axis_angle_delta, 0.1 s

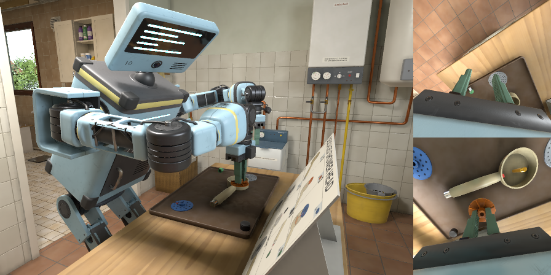R 474 32 890, 0 1 -100, 20 98 1, 16. L 423 368 942, 0 1 -100, 71 -71 0, 46. Base. Camera 713 -724 1197, -42 88 -21, 90 43 0

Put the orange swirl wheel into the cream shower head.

right position: -2.0 5.3 0.4; rotation: 0.00 0.00 -1.00 4.3; gripper: 0.0
left position: 0.0 0.0 0.0
base: 0.0 0.0 0.0
